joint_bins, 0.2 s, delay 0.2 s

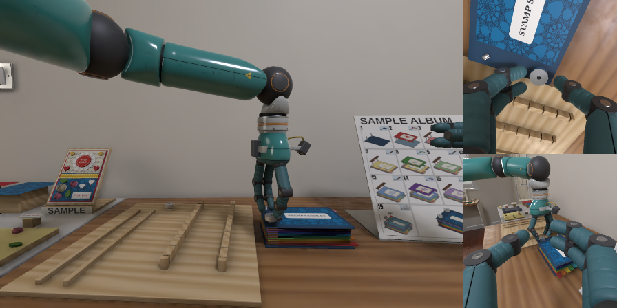R joints 88 21 4 34 105 -99 8, 631 -15 214, -21 98 0, 98 21 0, 26, tips 0 -22 145, 12 21 147, -12 21 146. L joints 106 65 -82 86 -84 81 -85, 577 243 73, 0 -1 -100, -63 -78 0, 34, tips 0 26 146, 12 -24 146, -12 -24 147. Torso joints 400. Base. Head 36 4. Camera 172 53 212, 81 58 -8, 58 -81 0

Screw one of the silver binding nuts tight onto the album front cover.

128 128 128 129 128 128 129 53 128 128 128 128 128 128 128 128 128 132 128 122 128 130 125 217 68 128 128 128 128 128 128 128 128 128 128 128 128 128 128 128
